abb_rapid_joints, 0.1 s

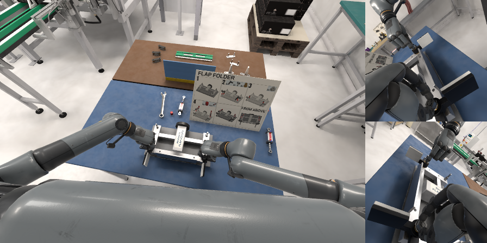R joints 9 62 -68 123 29 -29 1, 329 -92 89, 2 5 -100, 37 93 5, 1, tips 13 34 123, 25 59 124, 6 44 65, -13 41 58. L joints 3 59 -39 114 84 -55 -69, 361 187 89, 1 -5 -100, 8 100 -5, 1, tips 14 -33 123, 25 -59 124, 6 -44 64, -13 -42 57. Torso joints 890. Base. Head 4 60. Camera 116 3 778, 50 4 -87, 7 -100 0
T_ROB_R: MoveAbsJ [9.0,61.5,-67.7,123.4,29.3,-28.6,1.3], vmax, fine, tool0;
T_ROB_R: g_MoveTo 0.5;
T_ROB_R: Set_thumb [13.4,34.4,122.8];
T_ROB_R: Set_index [24.6,59.2,124.3];
T_ROB_R: Set_middle [5.6,43.8,65.1];
T_ROB_R: Set_ring [-13.4,41.1,58.1];
T_ROB_L: MoveAbsJ [2.7,58.8,-38.7,113.8,83.8,-54.9,-69.2], vmax, fine, tool0;
T_ROB_L: g_MoveTo 1.2;
T_ROB_L: Set_thumb [14.4,-33.5,122.7];
T_ROB_L: Set_index [24.6,-58.7,124.5];
T_ROB_L: Set_middle [5.6,-43.7,64.4];
T_ROB_L: Set_ring [-13.5,-41.9,57.1];
Set_torso [889.9];
Set_base [0.0,0.0,0.0];
Set_head [3.9,60.0];

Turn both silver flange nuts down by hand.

T_ROB_R: MoveAbsJ [-11.2,49.5,-53.9,122.7,4.2,-36.1,19.7], vmax, fine, tool0;
T_ROB_R: g_MoveTo 0.0;
T_ROB_R: Set_thumb [21.0,58.1,113.5];
T_ROB_R: Set_index [22.7,36.1,113.4];
T_ROB_R: Set_middle [5.6,44.8,63.4];
T_ROB_R: Set_ring [-13.3,42.0,56.3];
T_ROB_L: MoveAbsJ [12.1,55.8,-43.2,107.4,89.7,-68.6,-85.3], vmax, fine, tool0;
T_ROB_L: g_MoveTo 0.0;
T_ROB_L: Set_thumb [21.3,-56.8,113.5];
T_ROB_L: Set_index [22.9,-35.2,113.5];
T_ROB_L: Set_middle [5.6,-44.7,63.4];
T_ROB_L: Set_ring [-13.5,-42.9,56.1];
